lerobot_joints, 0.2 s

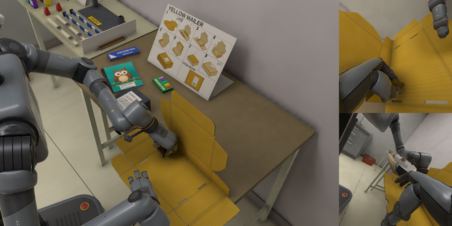R joints -17 32 22 124 100 -99 -68, 354 -277 866, 5 38 -92, 10 92 38, 96, tips 17 -13 122, 29 106 124, 6 107 125, -18 107 121. L joints 53 20 -71 99 25 -66 39, 518 -140 842, 12 10 -99, -67 74 -1, 0, tips 18 -31 123, 23 -46 123, 6 -45 123, -14 -43 54. Torso joints 629. Base. Camera 231 -826 1833, 28 64 -72, 92 -40 0
{"right_j1.pos": -16.5, "right_j2.pos": 31.6, "right_j3.pos": 22.1, "right_j4.pos": 124.1, "right_j5.pos": 99.7, "right_j6.pos": -98.6, "right_j7.pos": -67.7, "right_grip.pos": 100, "right_thumb_x.pos": 17.1, "right_thumb_y.pos": -12.9, "right_thumb_z.pos": 121.6, "right_index_x.pos": 29.0, "right_index_y.pos": 105.6, "right_index_z.pos": 123.6, "right_middle_x.pos": 5.6, "right_middle_y.pos": 107.1, "right_middle_z.pos": 124.5, "right_ring_x.pos": -18.0, "right_ring_y.pos": 106.9, "right_ring_z.pos": 121.0, "left_j1.pos": 52.5, "left_j2.pos": 20.4, "left_j3.pos": -71.4, "left_j4.pos": 98.8, "left_j5.pos": 25.4, "left_j6.pos": -65.8, "left_j7.pos": 38.9, "left_grip.pos": 0, "left_thumb_x.pos": 17.9, "left_thumb_y.pos": -30.7, "left_thumb_z.pos": 122.8, "left_index_x.pos": 23.4, "left_index_y.pos": -46.0, "left_index_z.pos": 123.2, "left_middle_x.pos": 5.6, "left_middle_y.pos": -44.7, "left_middle_z.pos": 123.1, "left_ring_x.pos": -13.6, "left_ring_y.pos": -42.8, "left_ring_z.pos": 54.2, "t1.pos": 628.8, "forward.pos": 0.0, "left.pos": 0.0, "turn_left.pos": 0.0}

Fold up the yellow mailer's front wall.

{"right_j1.pos": -16.9, "right_j2.pos": 32.2, "right_j3.pos": 21.9, "right_j4.pos": 117.7, "right_j5.pos": 105.9, "right_j6.pos": -98.8, "right_j7.pos": -74.0, "right_grip.pos": 82, "right_thumb_x.pos": 17.1, "right_thumb_y.pos": 3.6, "right_thumb_z.pos": 123.7, "right_index_x.pos": 28.0, "right_index_y.pos": 92.1, "right_index_z.pos": 124.7, "right_middle_x.pos": 5.6, "right_middle_y.pos": 97.5, "right_middle_z.pos": 124.5, "right_ring_x.pos": -17.0, "right_ring_y.pos": 97.2, "right_ring_z.pos": 121.1, "left_j1.pos": 51.8, "left_j2.pos": 20.6, "left_j3.pos": -71.7, "left_j4.pos": 97.8, "left_j5.pos": 25.5, "left_j6.pos": -64.6, "left_j7.pos": 38.9, "left_grip.pos": 0, "left_thumb_x.pos": 19.0, "left_thumb_y.pos": -42.1, "left_thumb_z.pos": 119.7, "left_index_x.pos": 23.4, "left_index_y.pos": -41.4, "left_index_z.pos": 121.2, "left_middle_x.pos": 5.6, "left_middle_y.pos": -40.4, "left_middle_z.pos": 120.4, "left_ring_x.pos": -13.5, "left_ring_y.pos": -43.0, "left_ring_z.pos": 56.0, "t1.pos": 628.1, "forward.pos": 0.0, "left.pos": 0.0, "turn_left.pos": 0.0}
